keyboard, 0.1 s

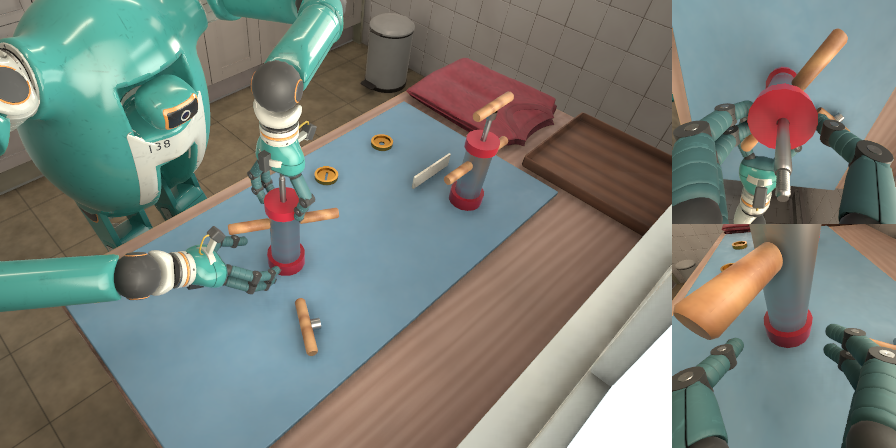R -123 760 609, 68 48 55, 63 0 -78, 87, tips 0 -53 146, 12 51 146, -12 51 146. L -69 645 643, 0 100 -1, 76 0 -64, 59, tips 0 38 145, 12 -39 146, -12 -38 146. Base. Camera 1683, 3 73 68, 100 -4 0

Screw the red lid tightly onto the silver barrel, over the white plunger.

L> a1 e13 x15
